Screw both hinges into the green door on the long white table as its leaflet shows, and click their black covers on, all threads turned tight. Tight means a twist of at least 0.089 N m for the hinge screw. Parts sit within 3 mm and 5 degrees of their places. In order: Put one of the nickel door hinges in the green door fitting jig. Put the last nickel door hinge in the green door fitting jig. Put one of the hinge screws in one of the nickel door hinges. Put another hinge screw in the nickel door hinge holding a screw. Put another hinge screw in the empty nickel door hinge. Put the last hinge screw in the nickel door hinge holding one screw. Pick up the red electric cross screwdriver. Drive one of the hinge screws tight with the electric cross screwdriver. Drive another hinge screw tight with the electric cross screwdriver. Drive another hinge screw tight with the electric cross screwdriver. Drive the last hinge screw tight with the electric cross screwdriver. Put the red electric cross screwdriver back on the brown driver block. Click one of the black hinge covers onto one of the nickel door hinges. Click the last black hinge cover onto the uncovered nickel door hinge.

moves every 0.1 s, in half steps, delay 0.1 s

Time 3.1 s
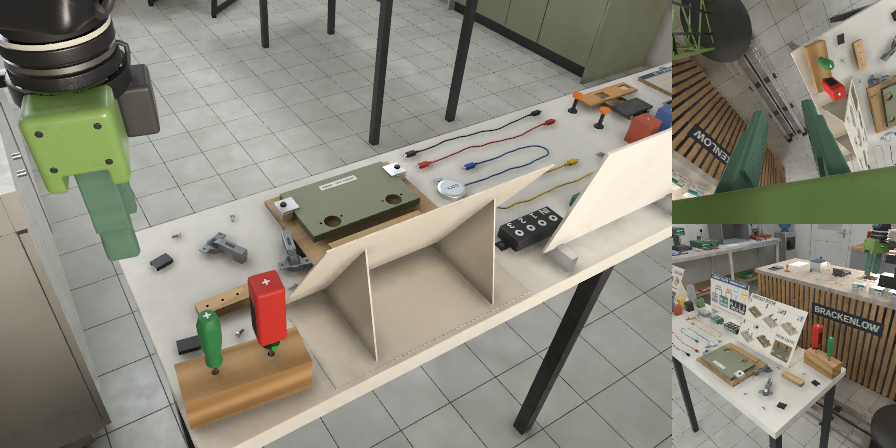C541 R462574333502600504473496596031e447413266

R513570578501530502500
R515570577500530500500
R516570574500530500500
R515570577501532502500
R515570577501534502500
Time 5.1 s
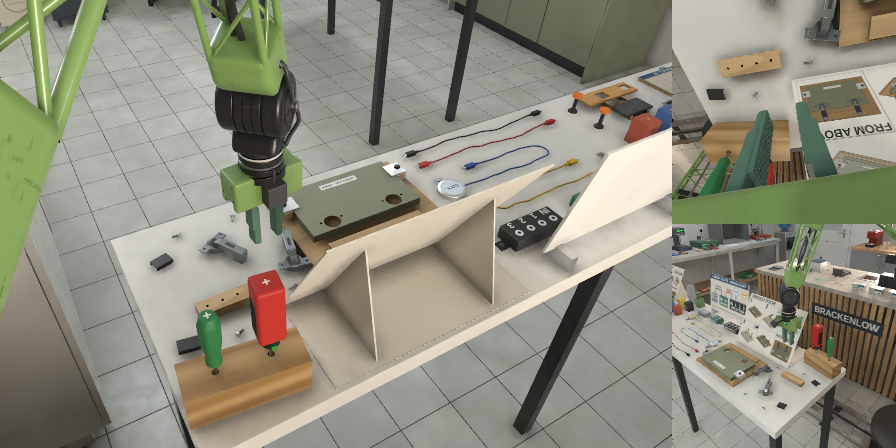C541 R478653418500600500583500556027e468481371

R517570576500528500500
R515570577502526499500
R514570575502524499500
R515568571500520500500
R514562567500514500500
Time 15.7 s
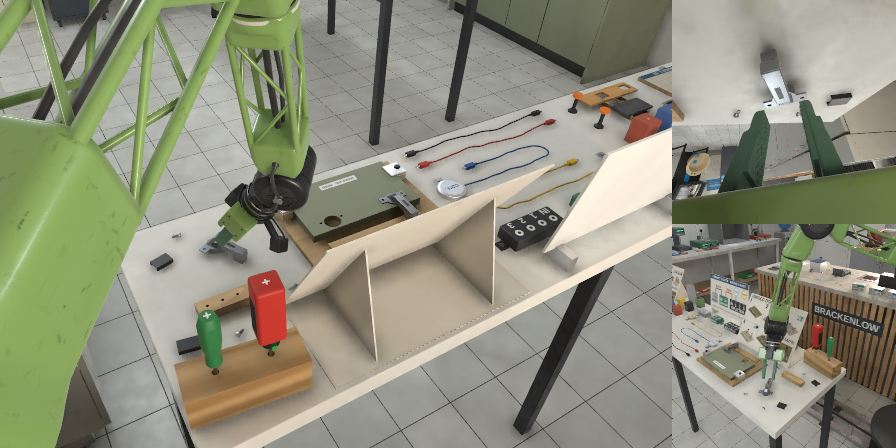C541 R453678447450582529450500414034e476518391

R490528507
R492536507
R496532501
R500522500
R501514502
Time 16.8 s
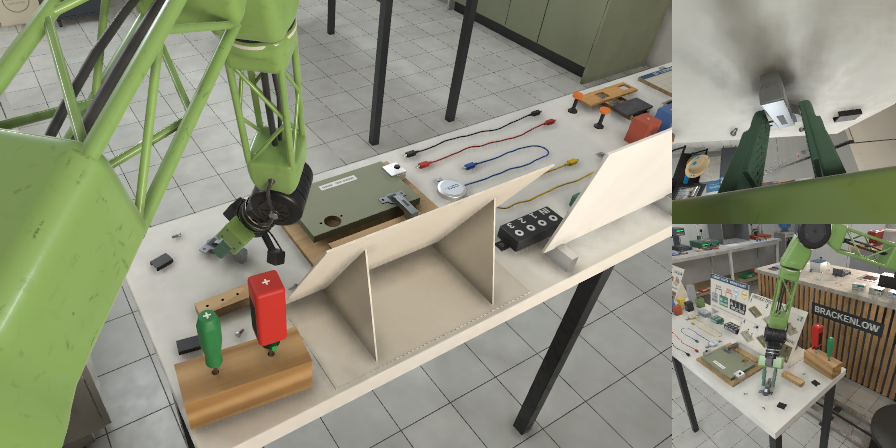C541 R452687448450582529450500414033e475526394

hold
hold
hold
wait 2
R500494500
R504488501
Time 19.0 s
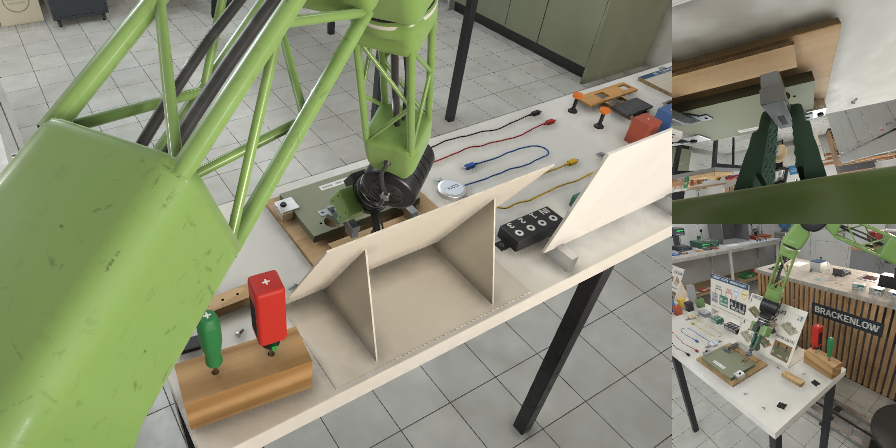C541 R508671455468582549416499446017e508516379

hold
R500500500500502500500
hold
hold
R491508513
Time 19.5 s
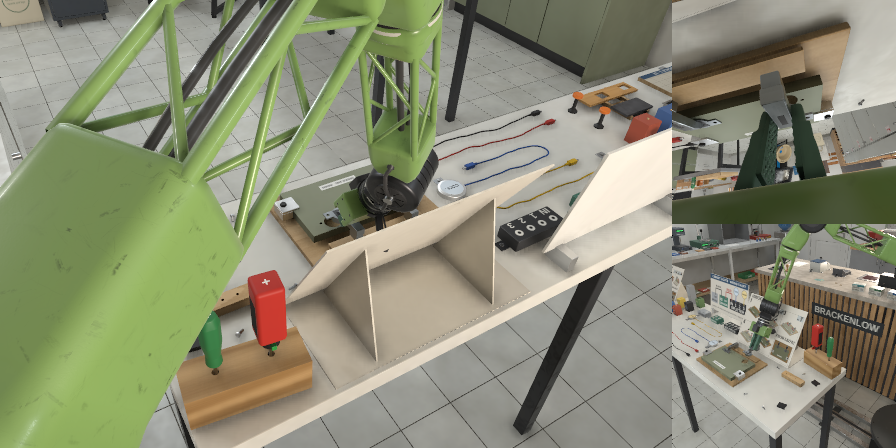C541 R510673455470582549414499449017e508517379

R483516526
R483526528499500498500
R490528522
R495526512
R499526502
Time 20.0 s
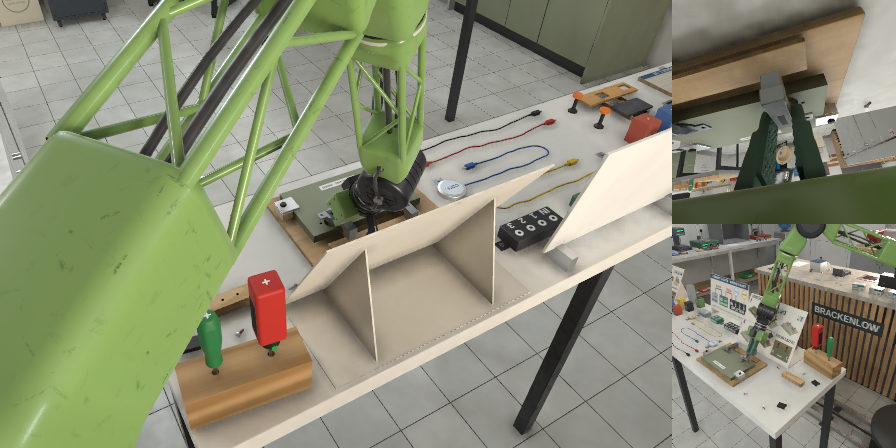C541 R507678461470582549414500449017e506522383

R500518500
R500514500
R500508500
hold
hold
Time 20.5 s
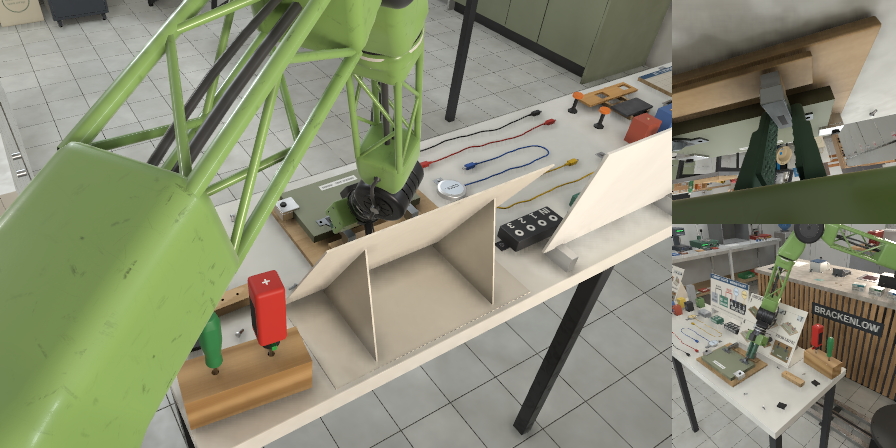C541 R507682461470582549414500449017e506527384

R500504500500498500517
hold
hold
hold
R500498500
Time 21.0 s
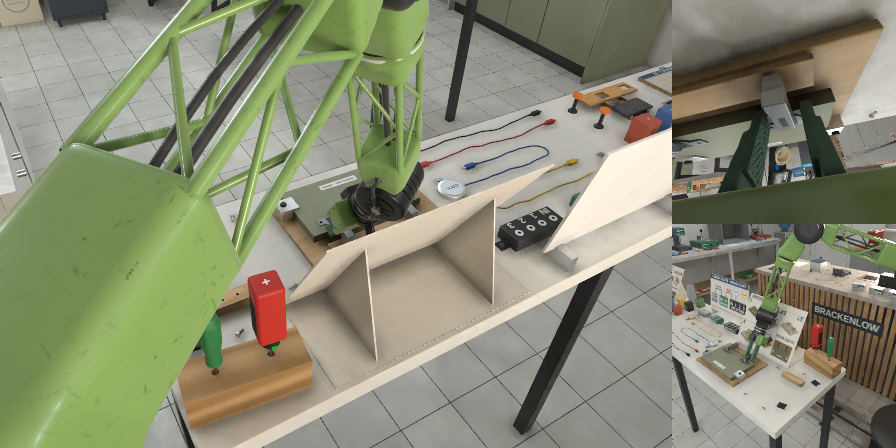C541 R507683461470582549415500448034e506527384

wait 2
R500496500
R500490500
R500478500
R496464501
R478444503
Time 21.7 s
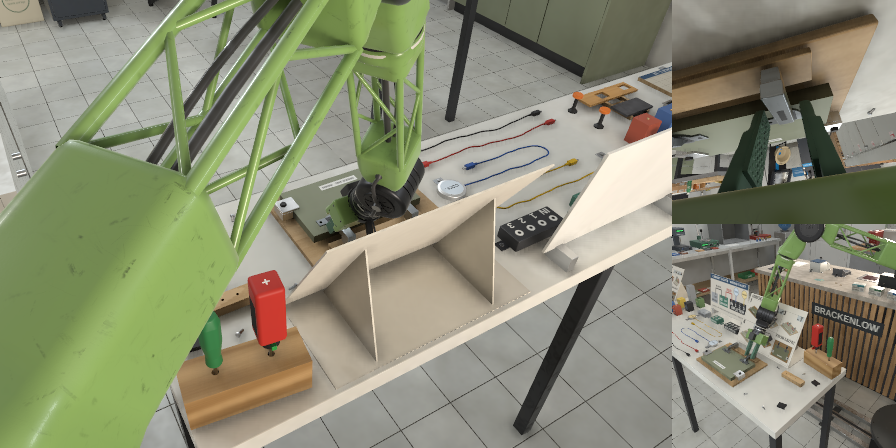C541 R507681461470582549415500448034e506525383

R455434503
R426444506503490503500
R407464509508476506484
R394480509511460509500
R391488506514448512500
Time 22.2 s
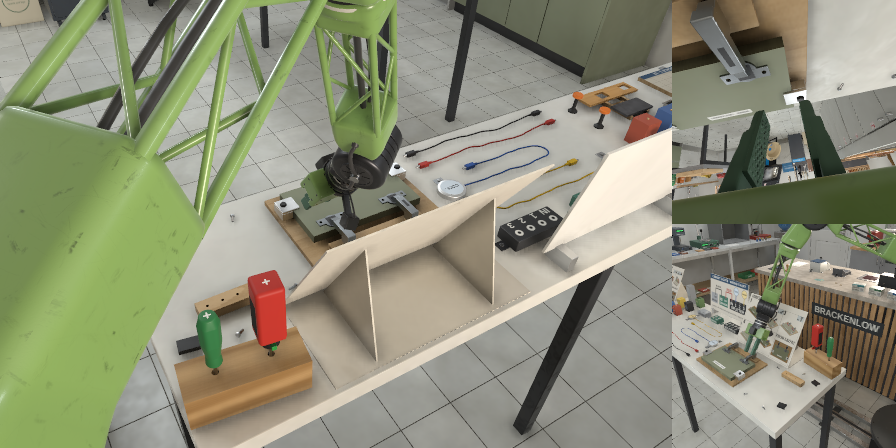C541 R492666462464580549419500441033e496513382

R392498503515442514500
R396506500513440515500
R399514499511438515500
R403520496509438516500
R407528495505438517500
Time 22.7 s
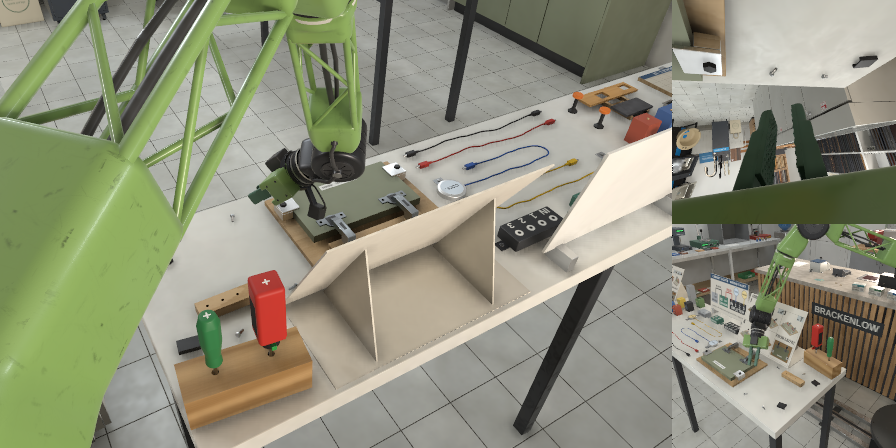C541 R462666462434569530461502408018e488522389

R408534492503438516500
R410542492500440513500
R412546491497444511500
R420544493497452509500
R432540496496464507500
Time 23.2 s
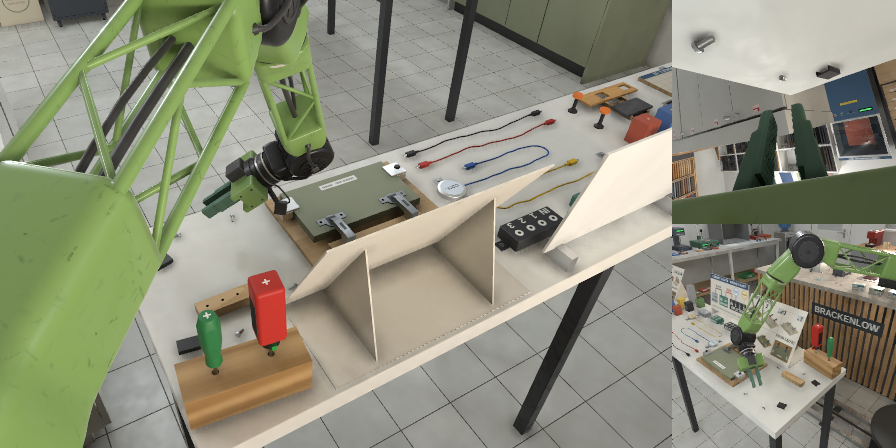C541 R437676460420559487516501401018e474546400

R451528498497480503500
R471520500
R487508500
hold
hold
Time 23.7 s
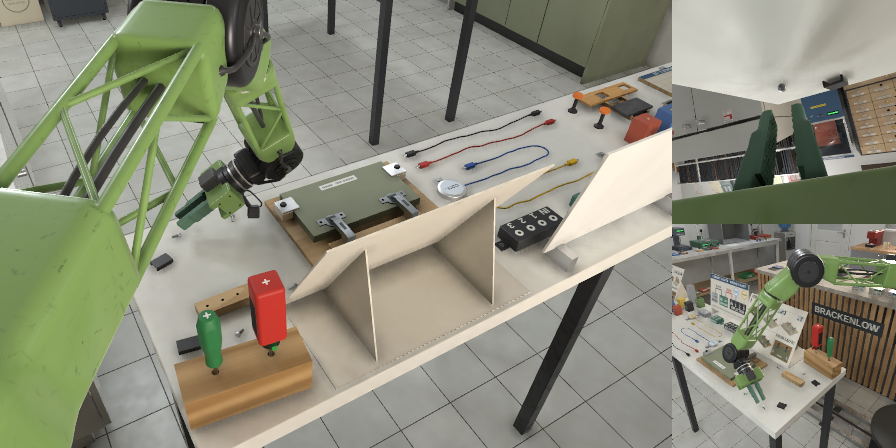C541 R426683459422556472533500406018e465558404

hold
R494506495501502502500
R489514491
R489520493500502500500
R493522496
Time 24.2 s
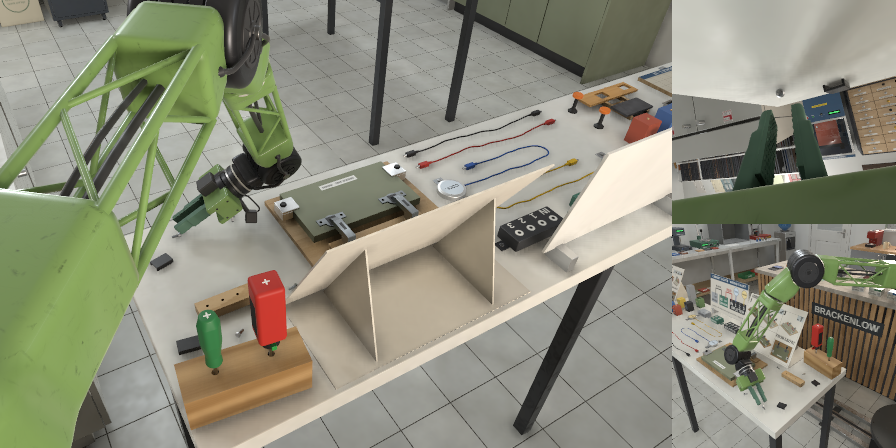C541 R424685458421556473532500405018e464559404

R497520497500502500500
R500514500
R500508500
R500504500
R500502500500500500482
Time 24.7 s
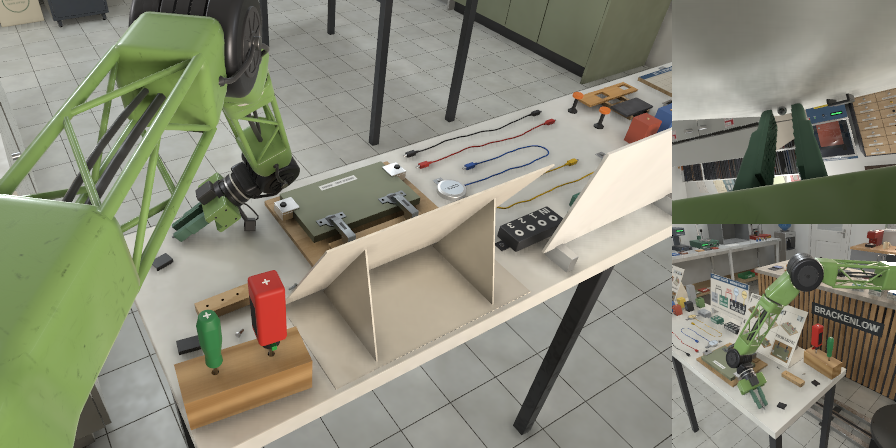C541 R424689457421556474531500405018e464562404

hold
R500502500
hold
hold
hold
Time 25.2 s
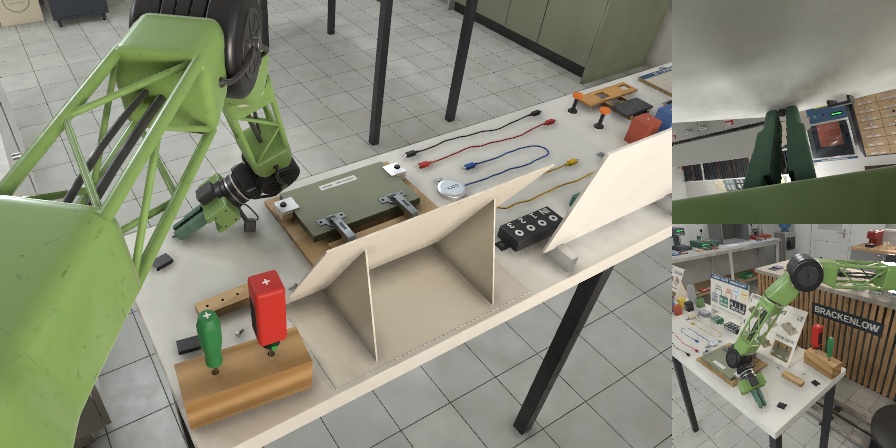C541 R424689458421556474531500405008e464562404

R500494500
R507488502
R530478508
R557472516
R582470521
R593470524
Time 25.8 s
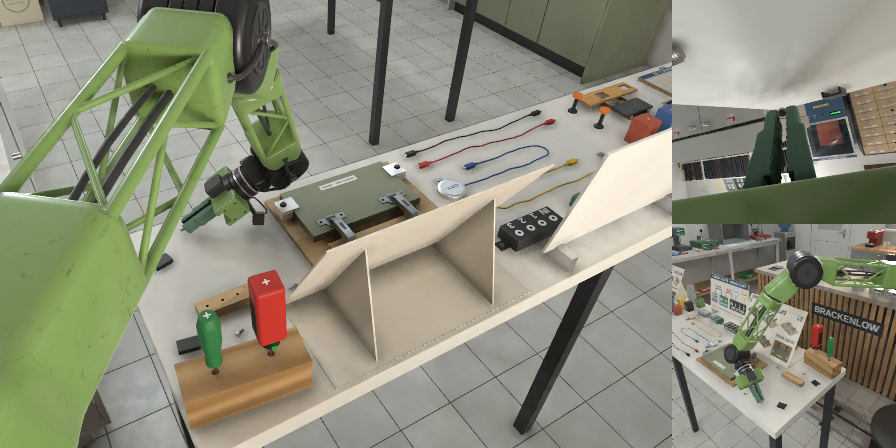C541 R430685459421556474531500405008e468560403

R598472527503500497500
R598474527505498490500
R600478528513492479500
R605482529521488466500
R609486528529484458500
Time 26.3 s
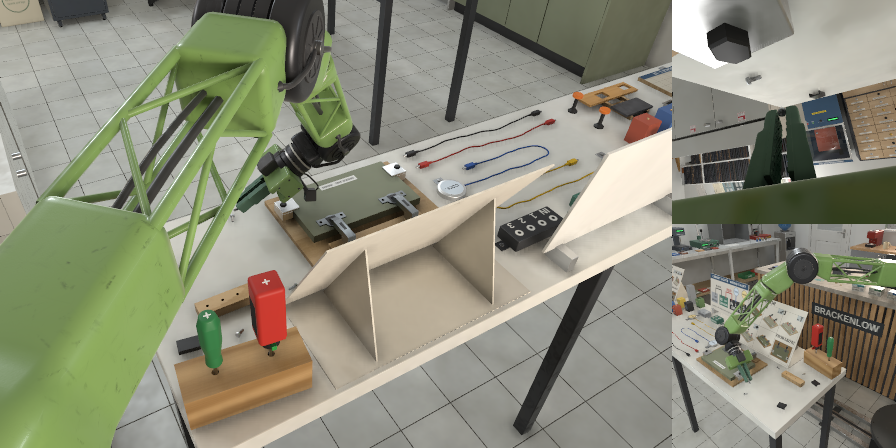C541 R457678467426563475534503406008e483560400

R613488528532482455500
R616492532534478452500
R618494531535476450500
R617496529537474449500
R618498531537472449500
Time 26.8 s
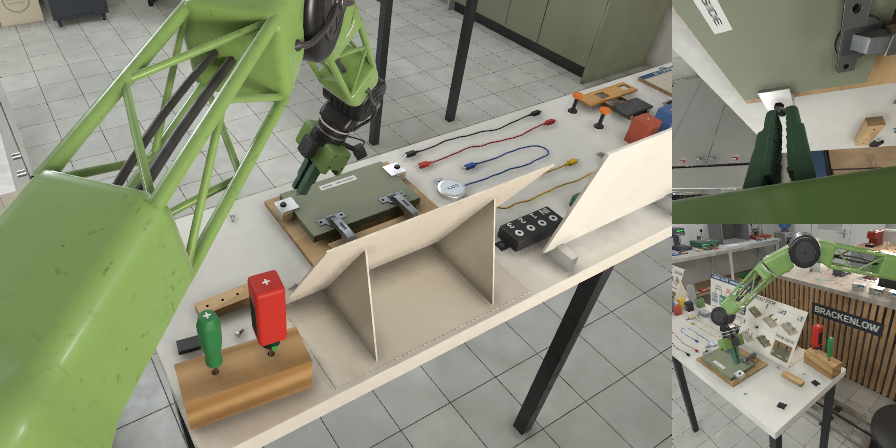C541 R485675475457589487551512415008e488545396

R617504529537472449500
R617506527536472452500
R616508525533470457500
R613512527532470459500
R603514523527474465500
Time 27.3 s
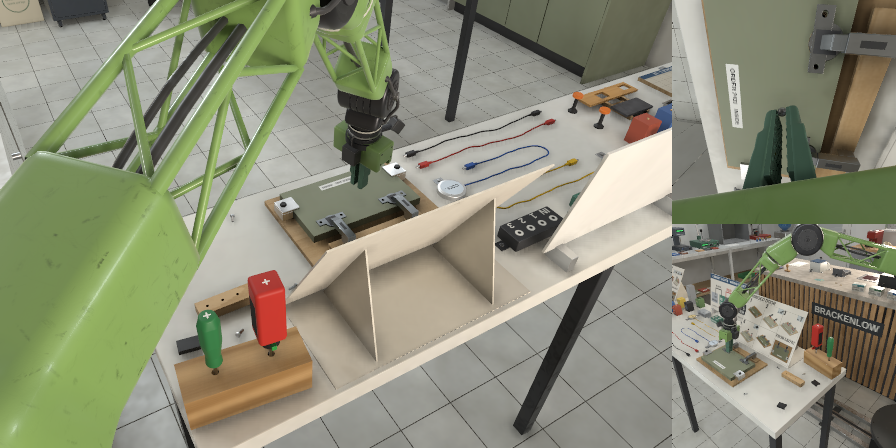C541 R517675483499599514576510436008e493535392

R589512519521480473500
R560512513514488483500
R531512505
R513508500501498498500
hold
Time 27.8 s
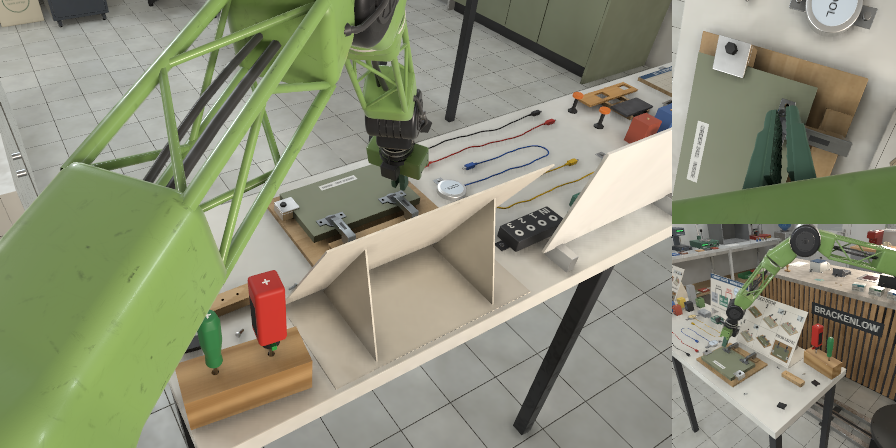C541 R541678489518592534588501452008e500539390

R500502500
hold
hold
hold
R500506500
R499514502
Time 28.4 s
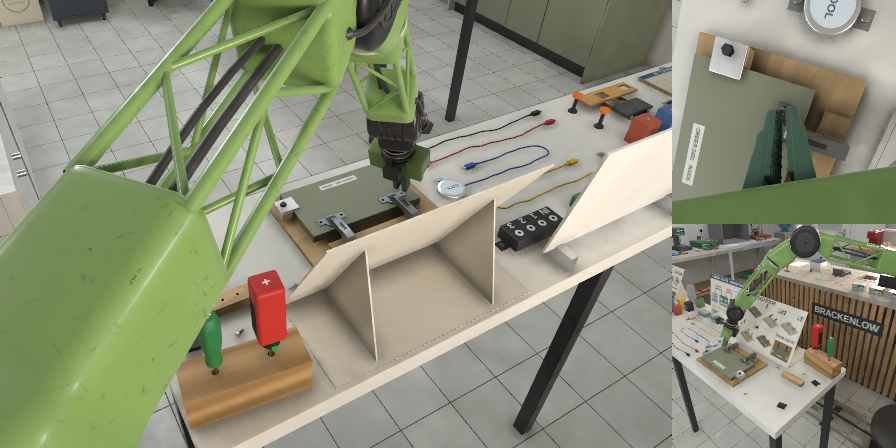C541 R541679489518592535588501452008e501539390

R499516502
R500512500
R500510500
R500510500
hold
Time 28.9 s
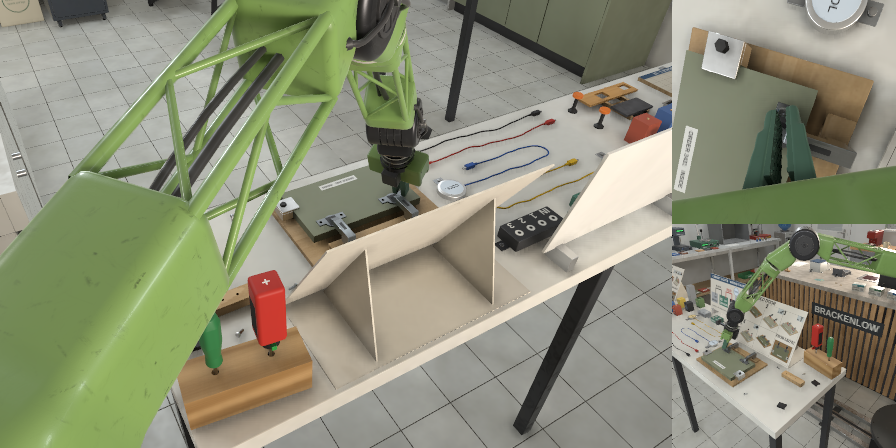C541 R541683489518592535588501453008e501542391

hold
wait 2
R500502500
R500504500500500500510
R500502500500500500507
R499500498
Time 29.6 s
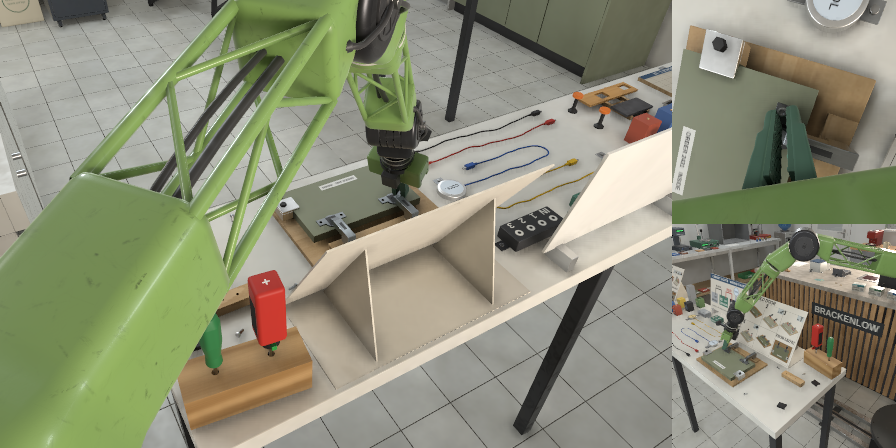C541 R541683489518592535588501453012e501543391

hold
hold
hold
R500496500
R500490500
R494474500
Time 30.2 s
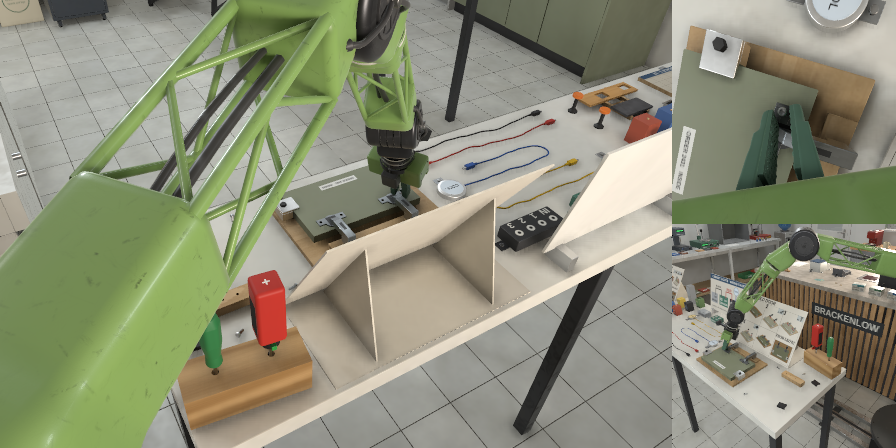C541 R541683489518592535588501452015e501543391

R483458499
R456450499
R428452497
R409460496
R405466495500500500503
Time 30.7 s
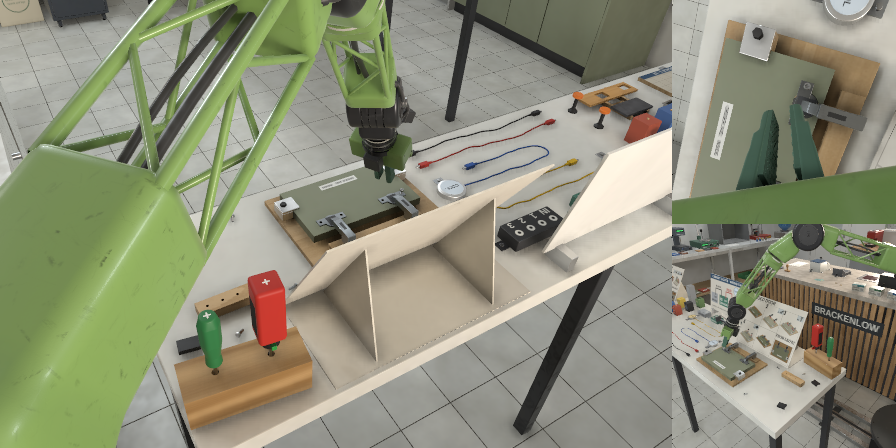C541 R532673489518592535588501453015e494532390

R403474496498500501500
R402480494494498500500
R399488491477486501500
R399498483459476504500
R401508482449472505500
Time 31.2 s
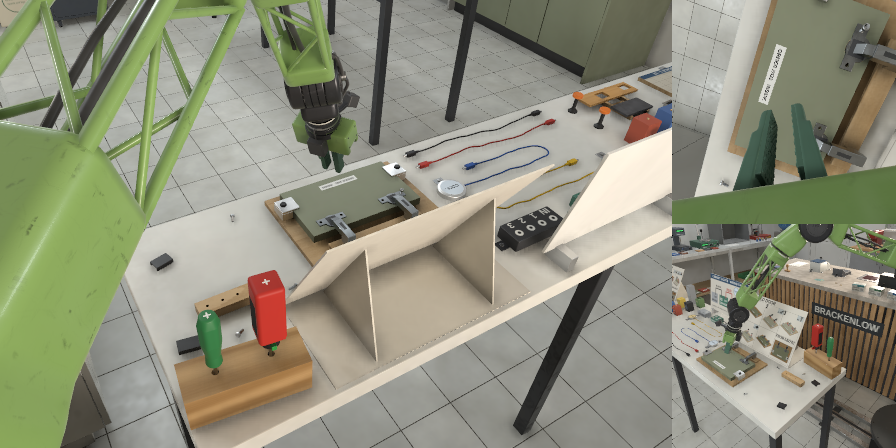C541 R502666486516595525591496459018e477521392

R404514479445470506500
R408520478444468507500
R416522479444468507500
R421528480445470506500
R423530479446472508500
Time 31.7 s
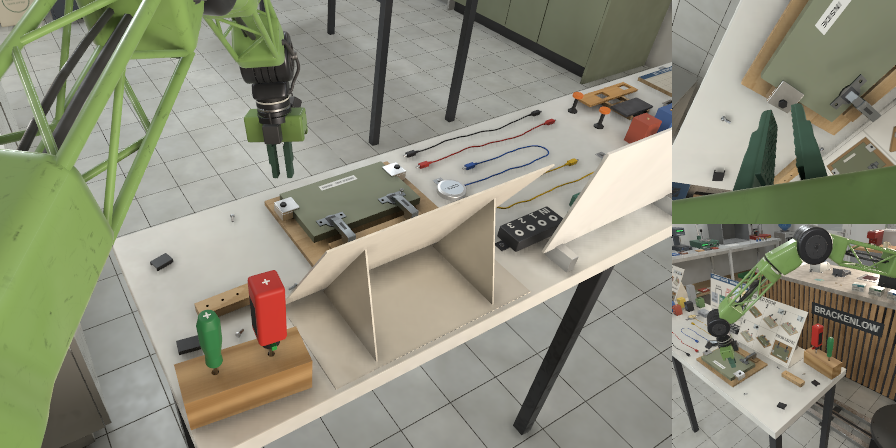C541 R477670480512597479599487492018e461537400

R429530480450476509500
R434532482454480508500
R441530484458482506500
R446530487464484507500
R455528489470488505500
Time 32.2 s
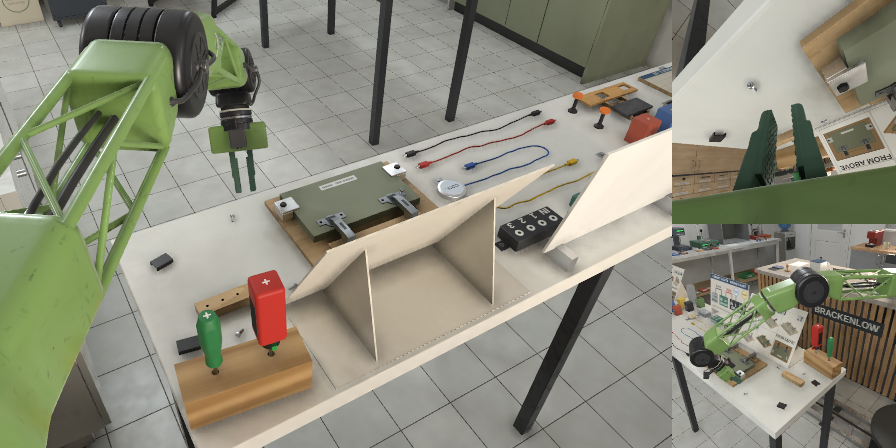C541 R461677475514583446599493515018e448571407

R462526491474490504500
R475528493480492504500
R488522493489496503500
R494510495
R497504497
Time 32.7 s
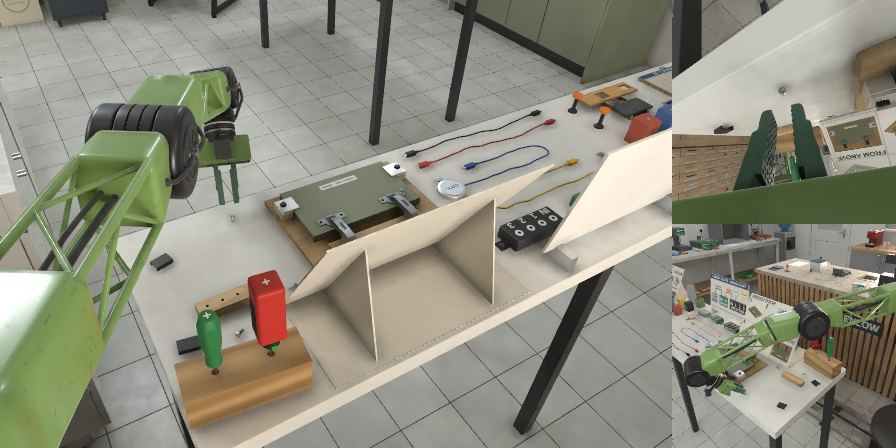C541 R452684473517571432597500524018e441602406

hold
hold
R505508494498502501500
R509514487500506500500
R509520489500506500500
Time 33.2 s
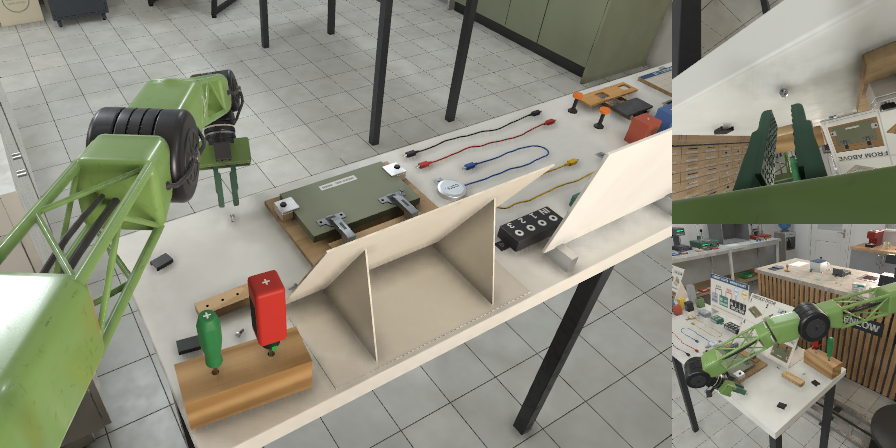C541 R452685472516571431597500523018e441604406

R504518493500506500500
R501524498
R502512499
R500508500
R500506500
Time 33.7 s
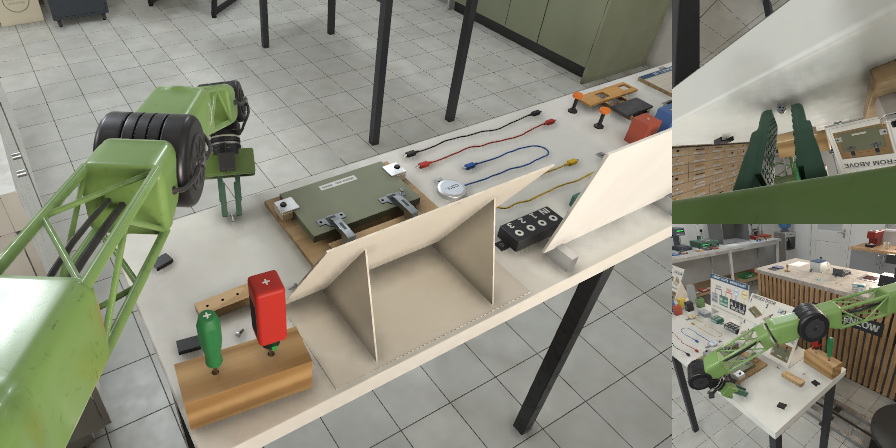C541 R453689470514571431598500519018e443605406

R500504500500500500482
hold
R500502500
hold
hold
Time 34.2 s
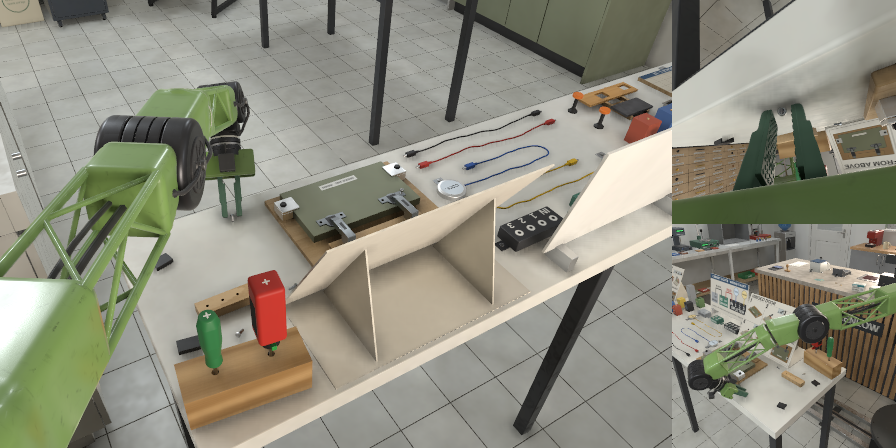C541 R453690470514571431598500519018e443607405

hold
hold
hold
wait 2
R500496500
R502488501501500498500
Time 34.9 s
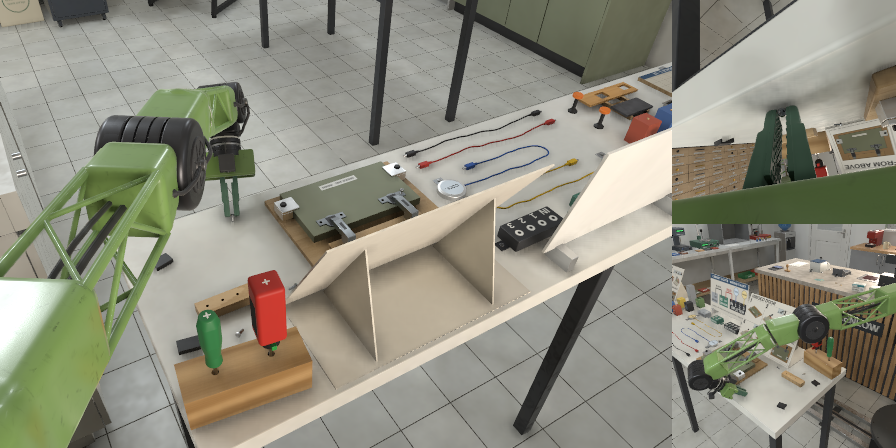C541 R453690470514571431598500519008e443607405

R509472502508506485500
R518456503513512473500
R535448506521516465500
R555456509528520456500
R569460508534522452500
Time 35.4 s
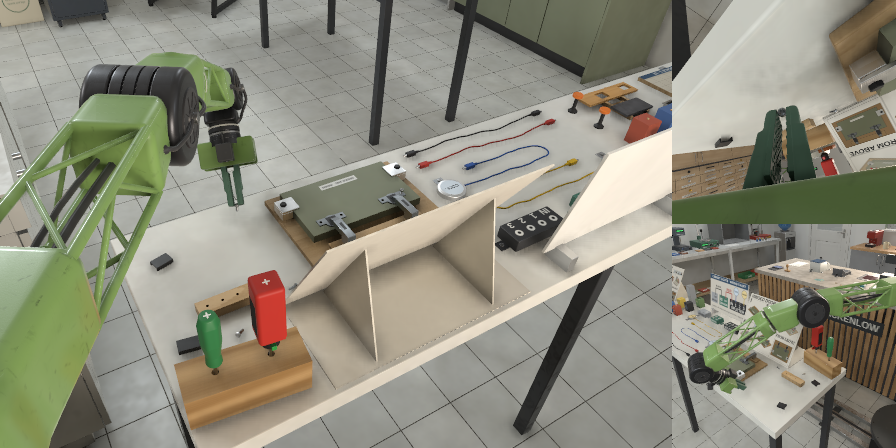C541 R457682471521574436598481510008e443586407

R576470510536522452500
R579480512538520453500
R579486512541520456500
R579488514546518459500
R582492515549518462500
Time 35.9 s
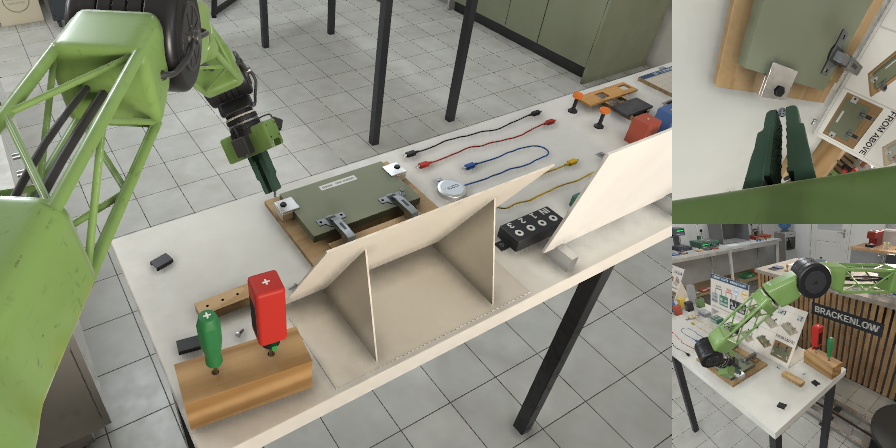C541 R476675474541579454582446481008e447560406

R586494514553516469500
R590492515555516475500
R591496516557514483500
R593502518559512488500
R596506515558512497500
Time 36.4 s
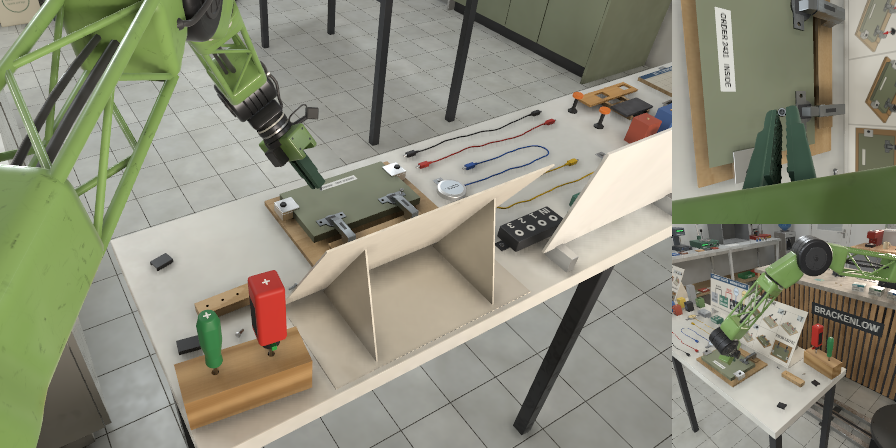C541 R502673478560579488557448436008e456544402

R596514515555512509500
R592520514548510515500
R583522511539508518500
R561520509527504515500
R537518505516502510500
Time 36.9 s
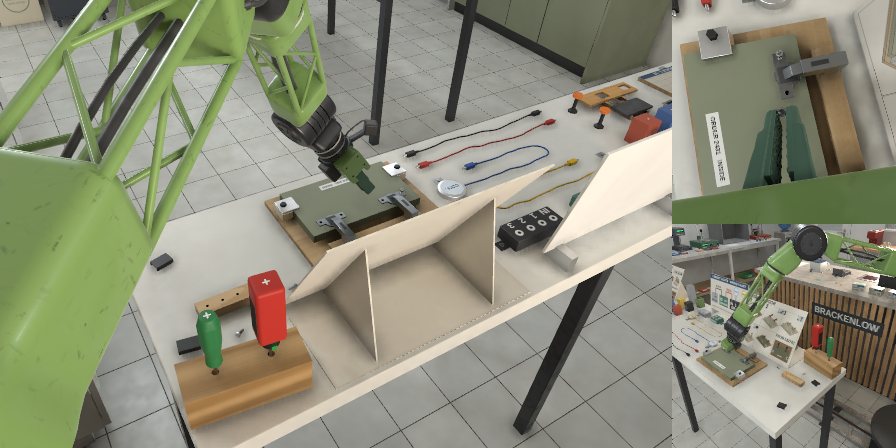C541 R527676482554582519550487414008e477536397

R518512503
hold
hold
hold
R501502502
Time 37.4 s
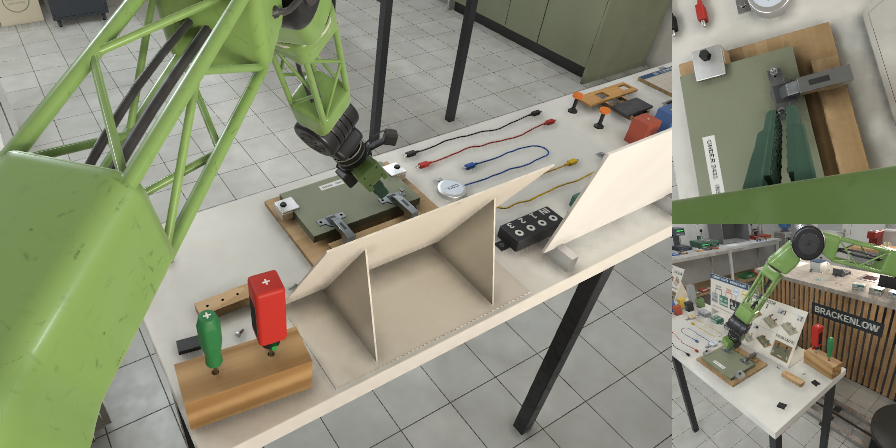C541 R532679483550583525550496413008e482538396

R502508501
R502514501
R500516500502500499500
R500514500
R500510500
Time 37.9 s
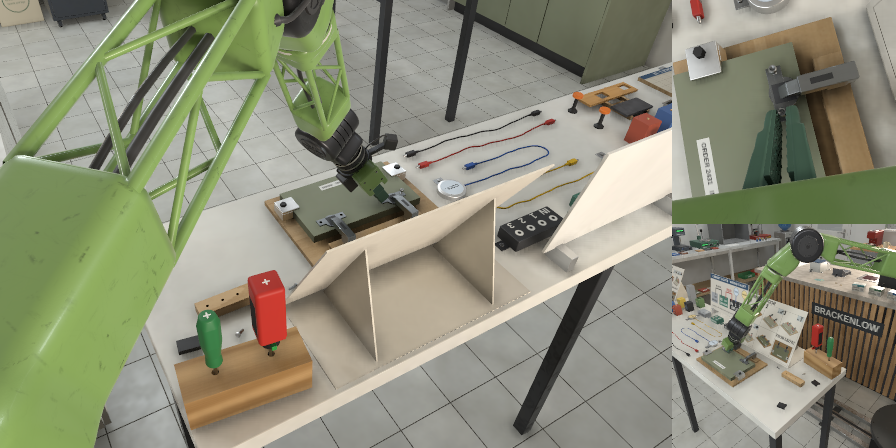C541 R532682483550583525550496413008e482540396

R500508500
R500504500
hold
hold
R500502500
R500504500500500500510
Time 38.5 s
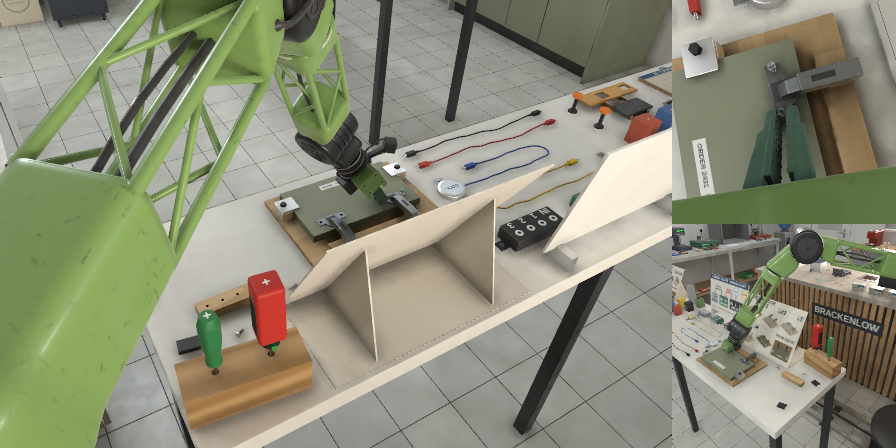C541 R532683483550583525550496413008e482541397

R500502500500500500507
R499500498
hold
hold
hold
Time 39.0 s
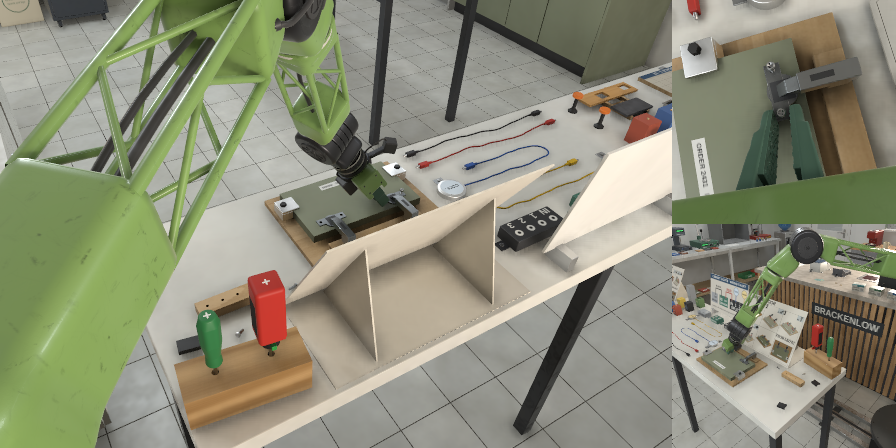C541 R532683483550583525550496413015e482541397

hold
R500498500
R498492499498498501500
R493480490492490500500
R485472479483480499500
R476476468472466498500
R467486460464454498503
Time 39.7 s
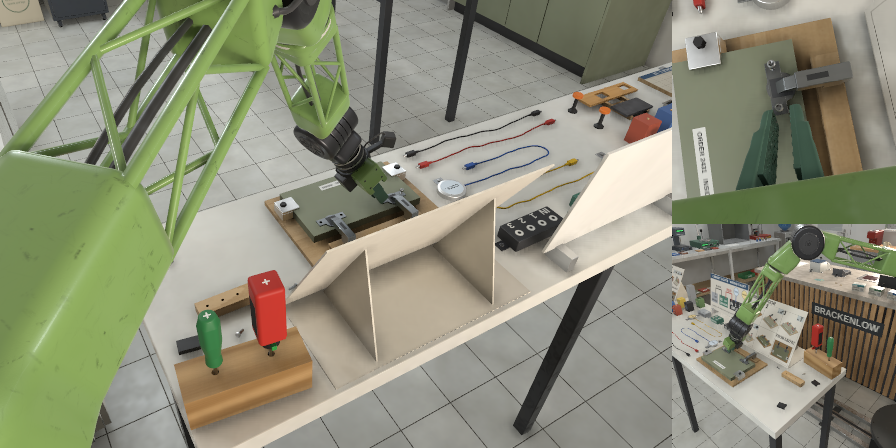C541 R530679481549584524557490418015e482536396

R466486458464450498500
R469486459465448500500
R470490463465448500500
R472492463467448502500
R473492464470448503500
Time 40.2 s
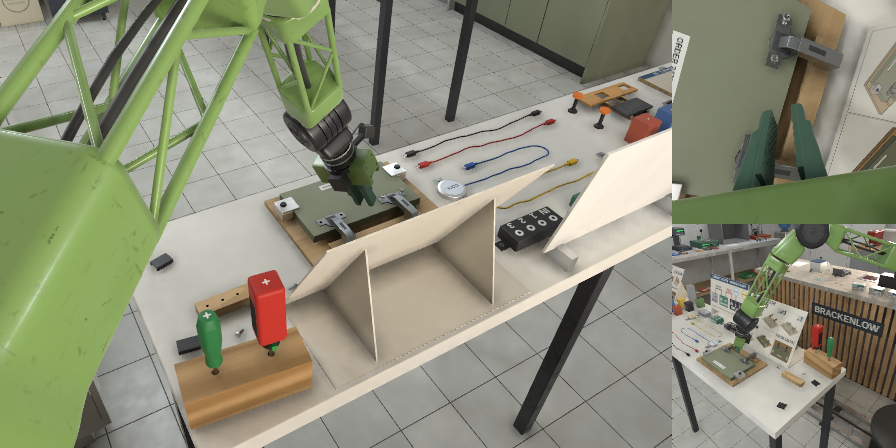C541 R523676471542589517584469455018e479526393

R474490464470448503500
R473494464470448505500
R471496465470446505500
R473496466473442506500
R473498464475442508500
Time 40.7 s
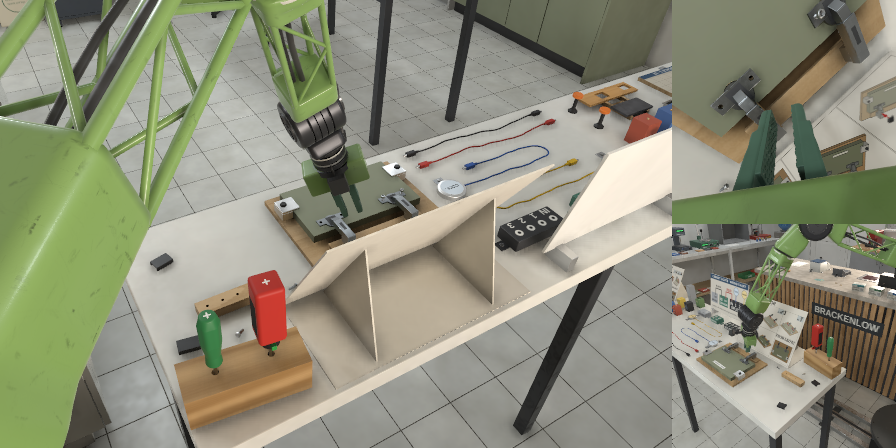C541 R514674460533594509593466516018e478519390

R473502464477442507500
R471504465477442507500
R471506465478442509500
R473508464480440510500
R473508464482440510500
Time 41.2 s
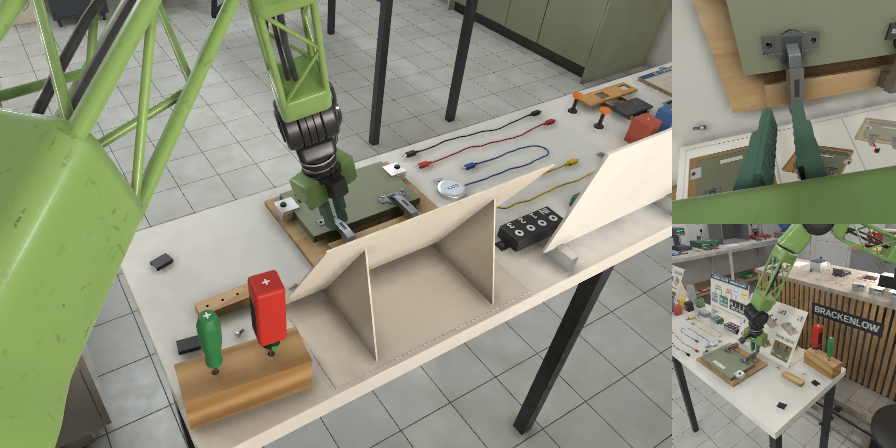C541 R506674450523597503570481569018e478515389

R471512467482440510500
R471516467485440511500
R471518465486438510500
R470518463486438510500
R469522466489440512500
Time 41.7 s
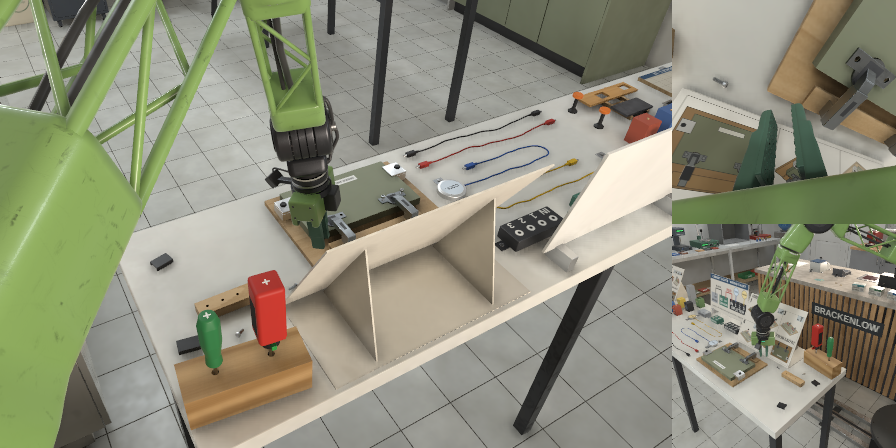C541 R499678440514599499520499598018e477513388

R470526463489440514500
R469524461491440513500
R469522461493444511500
R477520472496458507500
R484514482498472507500
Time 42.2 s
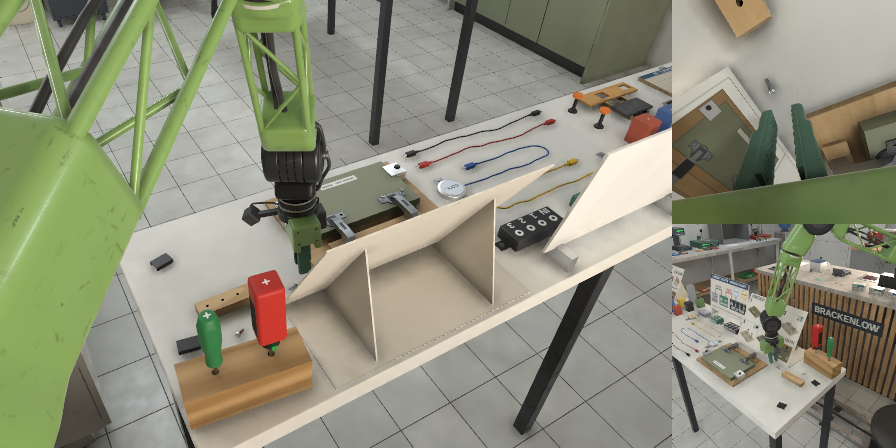C541 R491684430506600495464507593018e477515389

R491508490499486504500
hold
hold
hold
R499510498503498503500
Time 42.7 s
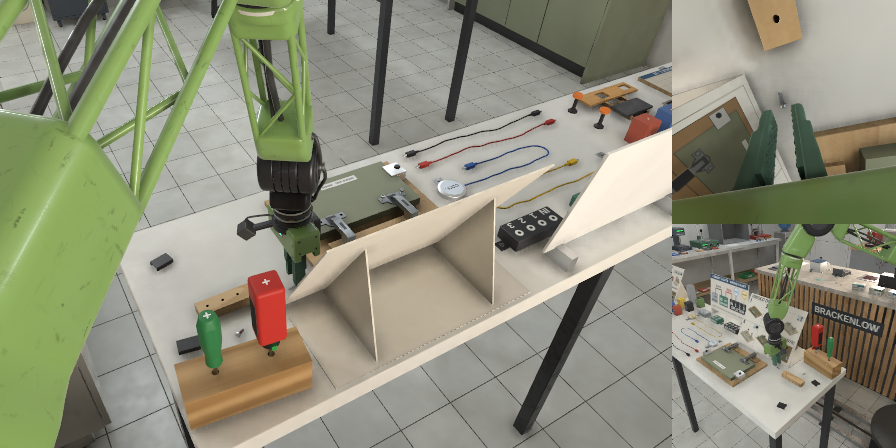C541 R488686427503600495452506588018e477516389

R499518498507496504500
R502522499507498504500
R500520500507500502500
R500518500
R500514500
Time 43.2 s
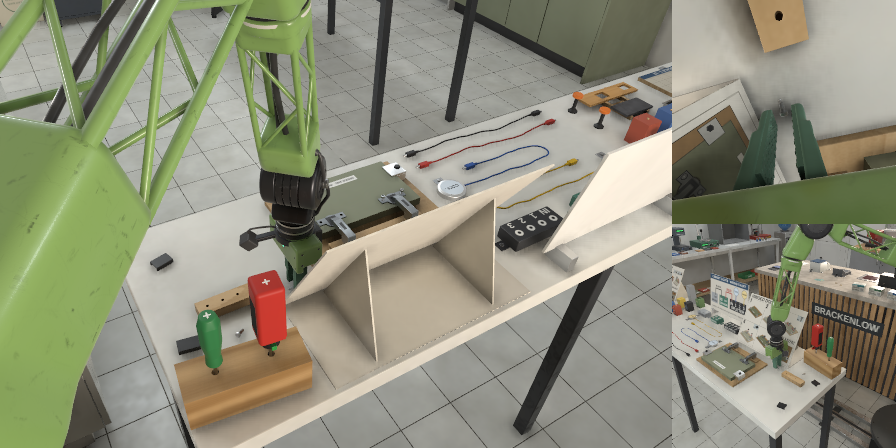C541 R488691427501600500450501587018e479518390

R501508502501500502500
R501504502
hold
hold
R500500500500500500482
hold
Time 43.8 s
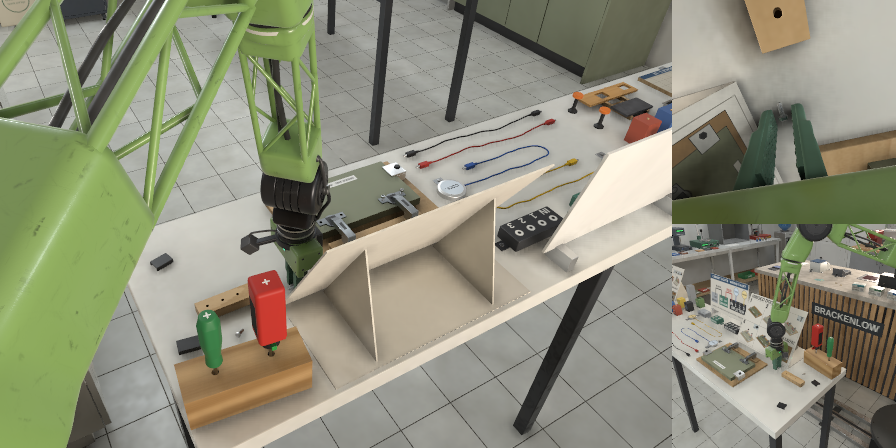C541 R488693427500600500451500587018e480520391

R500502500
hold
hold
hold
hold
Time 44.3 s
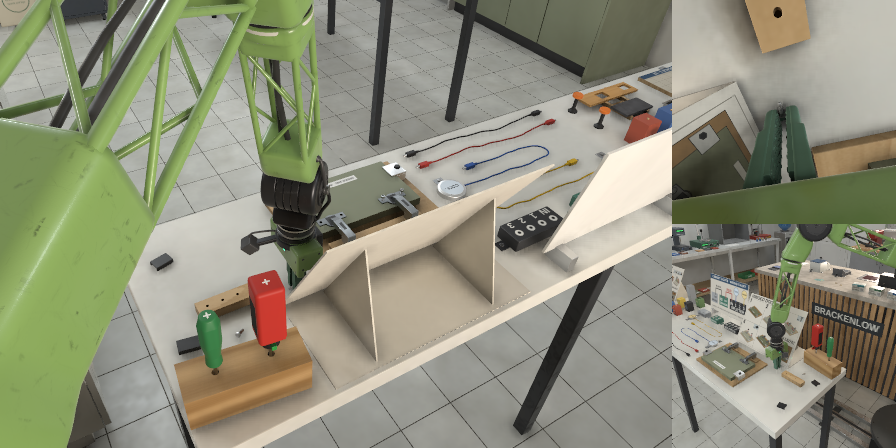C541 R488693427500600500451500587008e480520391

hold
R500496500
R500488500
R498468499
R491448498
R472440498
R449446497500498500500
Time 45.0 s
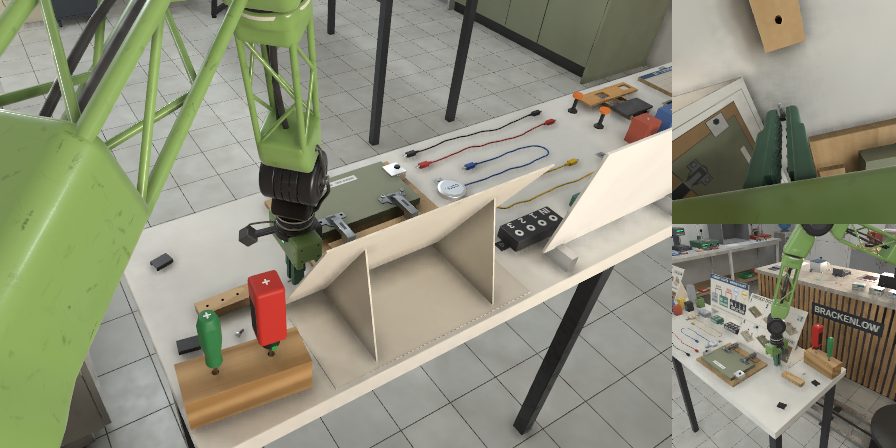C541 R488688427500600500451500587008e478514388

R427472501
R412498508
R409518517498498501500
R415524522
R433538520
